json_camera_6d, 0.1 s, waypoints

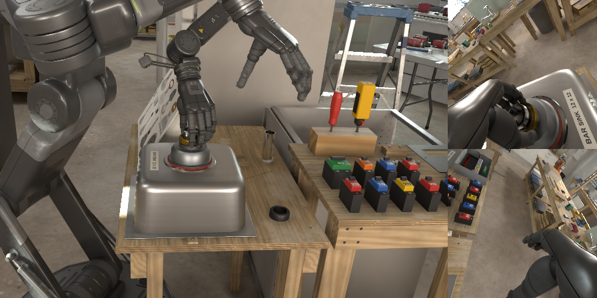R 89 -115 841, -8 91 41, 95 19 -25, 96, tips 15 -12 123, 21 106 124, 4 106 125, -13 107 122, -28 104 102. L -85 -30 1111, -7 91 41, -41 -40 82, 50, tips 16 -15 124, 21 -79 125, 4 -81 125, -13 -76 122, -28 -78 109. Base. Camera 623, 7 -91 -41
{"right": {"position": [0.089, -0.115, 0.841], "rotation": [0.303, -0.369, 0.879, 0.950, 0.191, -0.247], "gripper": 0.096, "thumb": [0.015, -0.012, 0.123], "index": [0.021, 0.106, 0.124], "middle": [0.004, 0.106, 0.125], "ring": [-0.013, 0.107, 0.122], "little": [-0.028, 0.104, 0.102]}, "left": {"position": [-0.085, -0.030, 1.111], "rotation": [-0.910, 0.112, -0.398, -0.408, -0.404, 0.819], "gripper": 0.050, "thumb": [0.016, -0.015, 0.124], "index": [0.021, -0.079, 0.125], "middle": [0.004, -0.081, 0.125], "ring": [-0.013, -0.076, 0.122], "little": [-0.028, -0.078, 0.109]}, "base": [0.000, 0.000, 0.000]}

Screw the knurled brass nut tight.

{"right": {"position": [0.089, -0.114, 0.840], "rotation": [0.303, -0.369, 0.879, 0.950, 0.188, -0.249], "gripper": 0.096, "thumb": [0.015, -0.012, 0.123], "index": [0.021, 0.106, 0.124], "middle": [0.004, 0.106, 0.125], "ring": [-0.013, 0.107, 0.122], "little": [-0.028, 0.104, 0.102]}, "left": {"position": [-0.085, -0.030, 1.111], "rotation": [-0.991, -0.021, -0.129, -0.109, -0.408, 0.907], "gripper": 0.036, "thumb": [0.015, -0.028, 0.122], "index": [0.021, -0.070, 0.124], "middle": [0.004, -0.074, 0.124], "ring": [-0.013, -0.074, 0.122], "little": [-0.028, -0.076, 0.109]}, "base": [0.000, 0.000, 0.000]}
